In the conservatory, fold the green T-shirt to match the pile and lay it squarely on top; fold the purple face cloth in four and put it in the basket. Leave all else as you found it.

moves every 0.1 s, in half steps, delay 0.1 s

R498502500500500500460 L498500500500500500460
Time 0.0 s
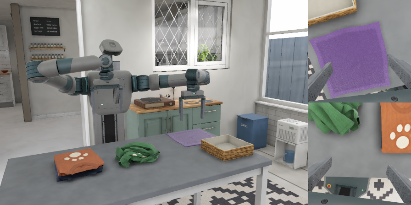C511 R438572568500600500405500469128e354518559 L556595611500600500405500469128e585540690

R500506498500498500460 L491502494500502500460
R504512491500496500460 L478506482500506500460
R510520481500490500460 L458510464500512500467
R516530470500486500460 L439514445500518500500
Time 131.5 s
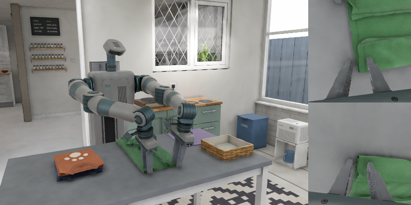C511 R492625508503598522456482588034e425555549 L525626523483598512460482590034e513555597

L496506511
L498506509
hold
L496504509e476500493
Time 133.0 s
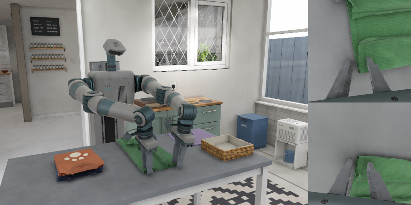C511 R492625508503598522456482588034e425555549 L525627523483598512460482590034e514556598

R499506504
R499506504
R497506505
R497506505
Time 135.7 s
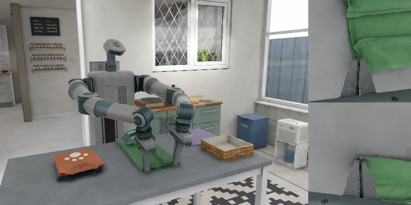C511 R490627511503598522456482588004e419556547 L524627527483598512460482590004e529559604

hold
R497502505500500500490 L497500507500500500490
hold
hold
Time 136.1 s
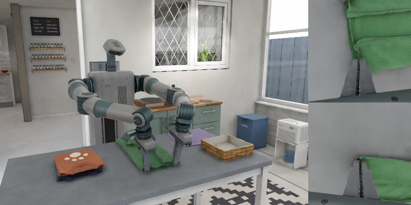C511 R490627511503598522456482588004e418556546 L523627527483598512460482590004e530559604

R498502502
hold
hold
hold
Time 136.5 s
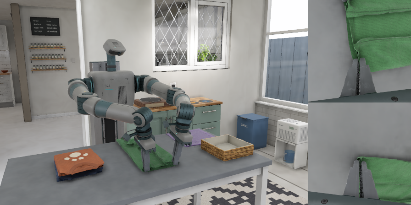C511 R490627511503598522456482588004e418556547 L523627527483598512460482590004e530559604

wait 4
L498502502
hold
hold
hold
R497494505 L499492504498500498500
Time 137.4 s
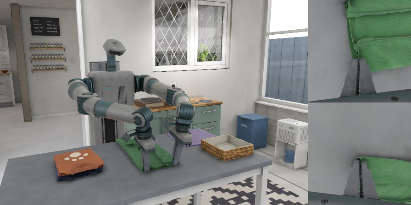C511 R490627511503598522456482588004e419556547 L523627527483598512460482590004e529559604

R496484509498500498500 L498482509
R493470514 L495468513496500499500
R492458518496500499500 L490458521
R489450523496500499500 L489450525496498499500
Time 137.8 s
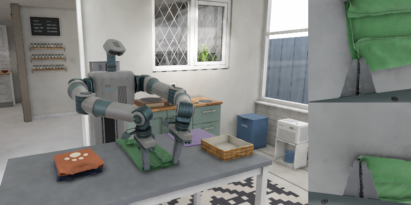C511 R490625512504598521456483588004e416555545 L523625527484598511460483590004e533558606

R487446527495502497500 L486448530496498499500
R485448534495502497500 L485446534495498497500
R481448537495502497500 L484448538495500497500e546470531
R480448541495500497500 L482450543493500497500
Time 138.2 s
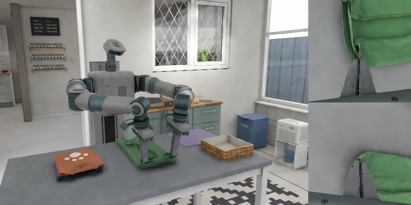C511 R488617516505598518456486589004e408550542 L521616531485599508458486590004e542555611

R479450543495500497500 L481452545
R479452545495500497500 L477454548496500499500
R477454546493500497500 L477452546496500499500
R477456546 L477454548493500497500
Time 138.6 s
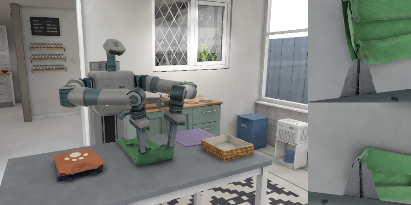C511 R485608522507599514456490589004e399545540 L518608538487599505458490590004e550551617

R477456548495502497500 L477456548493498497500
R477456548495502497500 L477456548493498497500
R477458548493502497500 L479458547493498497500
R477458546493500497500 L477458546493500497500
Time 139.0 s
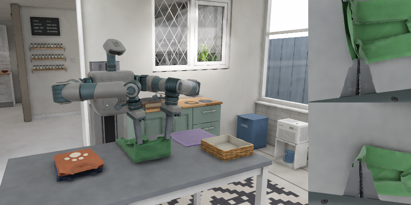C511 R481600530509599511457494590004e392541539 L515600545489599500457495590004e556548622

R477458548493500497500 L477458548493500497500
R477458548493500497500 L477458548493500497500
R478460550493500497500 L477460548495500497500
R477462546493502497500 L477464548495500497500e514470517
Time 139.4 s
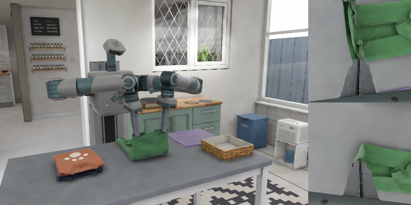C511 R478593537510599506457499590004e386536539 L511593553490599496457499590004e561545627

R479468543495502497500 L481468543495500497500
R483474534495500497500 L483474536
R487480527 L487480527496500499500
R492490518 L492488518
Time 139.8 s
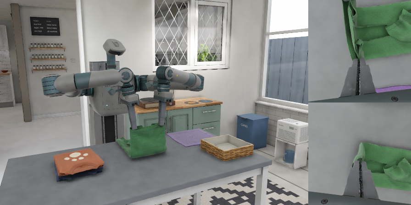C511 R474587544512599502457503590004e382532539 L508587560492599493457503590004e563542630

hold
hold
hold
hold
hold
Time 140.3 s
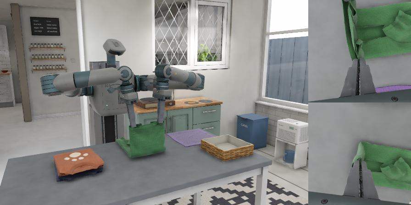C511 R473586546513599502457504590004e381532539 L507586562492599492457504590004e564541631

R500500500 L500502500
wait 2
L498500500
L498500500
hold
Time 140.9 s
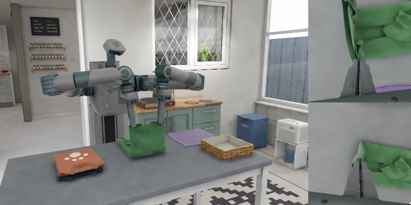C511 R474586546513599502457504590004e381532539 L507586562492599492457504590004e564541631

hold
B499500500
B492500500
B478501500
B462501500
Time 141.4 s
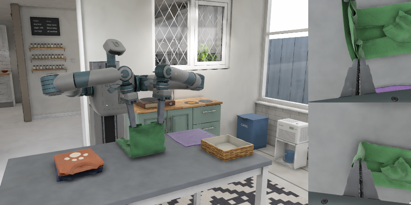C511 R473586546512599502457503590004e380532540 L507586562492599492457504590004e563541632

B450501500
B443501501
B443501501
B448501500
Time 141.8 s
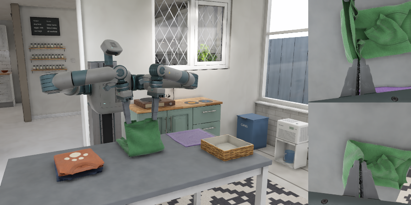C511 R465585565513599502457504590004e372531557 L498585580493599492457504590004e555540649

B459501500
B473501500
hold
hold
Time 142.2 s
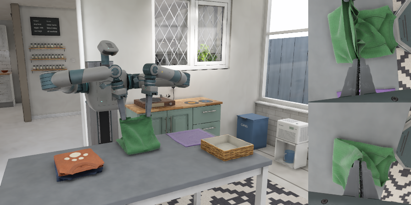C511 R457585581513599502457504590004e364532573 L490585597493599492457504590004e547541666

hold
B499500500
hold
hold
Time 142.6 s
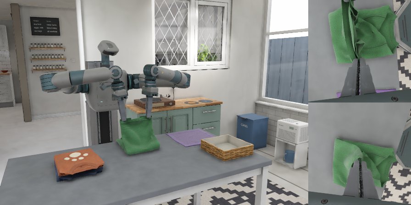C511 R457587580512599503457503590004e364532573 L491587595492599492457503590004e547541666

hold
hold
hold
hold
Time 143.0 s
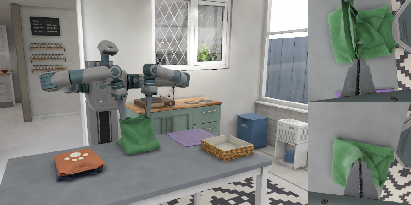C511 R457586581513599502457504590004e364532574 L490586597492599492457504590004e547541666

R496504509498500498500 L496504509498500498500
R493510516 L493512516
R489522523495500497500 L489522523496500499500
R486530530495502497500 L486530530495500497500
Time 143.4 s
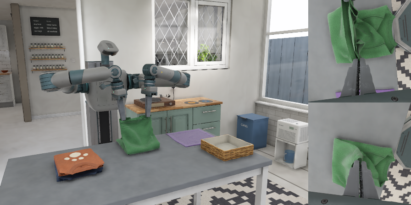C511 R456586582513599501457504590004e363532574 L490586597493599491457505590004e547541667

R483538536493502497500 L483536536493498497500
R482542539493502497500 L482542541493498497500
R480546541493502497500 L482546541493498497500
R482546541493502495500 L480548541493500497500
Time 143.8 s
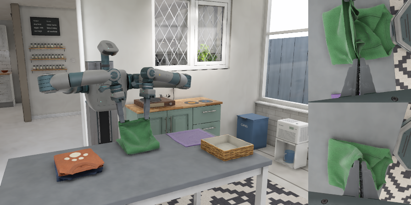C511 R454592587515599498458508590004e361534573 L487592602495599488456509590004e550544669

R482548539491502496500 L482548539493500495500
R481548537491502496500 L482550539491500496500
R483550536491500496500 L483550536491500498500
R483552534493500497500 L483550534491500498500
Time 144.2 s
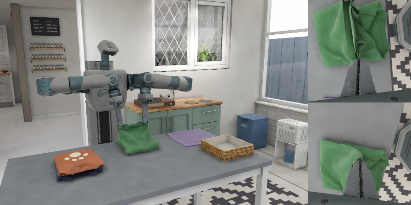C511 R451600593517598493459514590004e359538573 L484600609497599484456513589004e552549672

R485552534493500497500 L485552534493498497500
R484554532493502497500 L486554532493498495500
R484554532491502496500e500522498 L486556532493498495500
R486556530491502496500e504524499 L486556530491500496500
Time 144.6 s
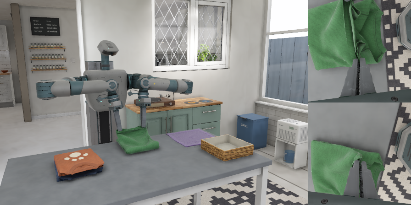C511 R449608598519598489460518590004e358542573 L482608614499598479456518588004e553554674

R487554527491500496500e502524500 L487554527491500496500e504528509
R489550523493500497500 L489548523e501522506
R490540521495500497500 L492540518495500497500
R493532516 L491532514496500499500
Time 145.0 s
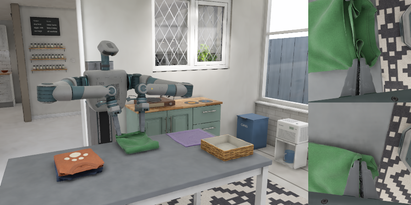C511 R446617602521596484461523589004e359547572 L480617618501597474456523587004e553560675

R496520509498500498500 L494520509
hold
hold
hold
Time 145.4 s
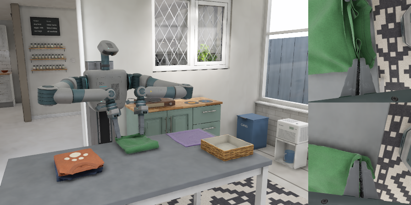C511 R446621604522596482461525589004e359550572 L479621620501596473456525586004e553562676

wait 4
R497506505496502499500 L499506504498498498500
R497510507495502497500 L499512504495498497500
R496516509493502497500 L497516507493498495500
R495516507493502497500 L497516507493498495500
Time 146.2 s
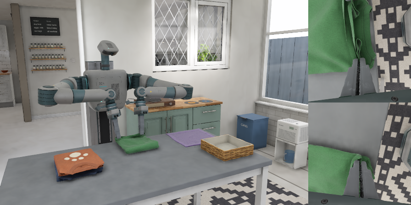C511 R445621605522596481462526589004e360551572 L479621620502596472456526586004e553563676

L497512507
R499506504498500498500
L498504502
hold
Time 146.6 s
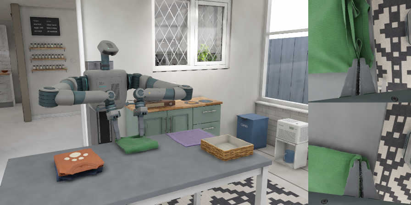C511 R445623605523595478463529588004e360552572 L479623621504595469456529585004e553565676

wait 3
R498504502
hold
hold
R498502500
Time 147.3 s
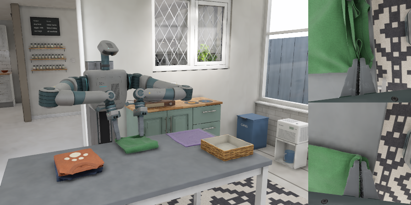C511 R445623605523595478463529588004e360553572 L479623621504595469456529585004e553565676

hold
hold
hold
R498502502500500500513 L498502502500500500513
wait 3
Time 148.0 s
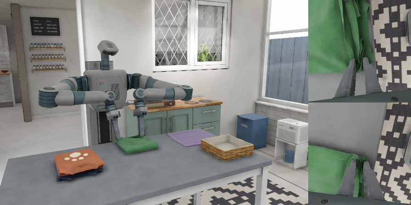C511 R445624605523595478462529588017e360553572 L478623621504595469456529585017e553565676

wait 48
R497500505 L499500504
R494500509498500498500 L496500511498500498500
R492500518496500499500 L492500518496500499500
R487498525493500497500 L487500527495500497500
R488496529493500497514 L486498530493500497514
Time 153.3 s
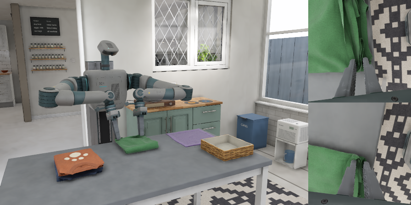C511 R444623607524595478463530588017e360553572 L478623622504595468456530584017e553565676

R487494525495500497500 L487494527
R490488521496500499500 L490488521496500499500
R493480514 L493480516
R494470511 L494470511
